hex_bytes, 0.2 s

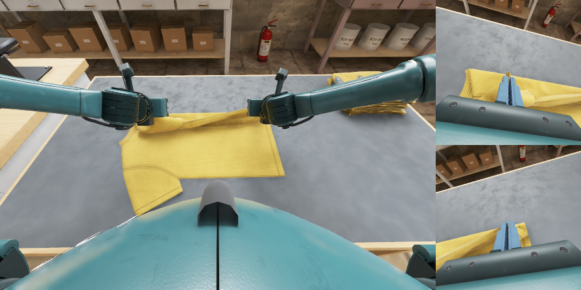R 140 384 465, -1 61 79, 100 1 0, 4. L -187 356 425, 0 64 77, 100 0 1, 3. Base. Head 0 52. Camera 1280, 0 79 62, 100 0 0

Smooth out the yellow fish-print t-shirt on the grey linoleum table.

81D8017FB8007E3803FFF8318017E97FF7E4802F8D800800800800800
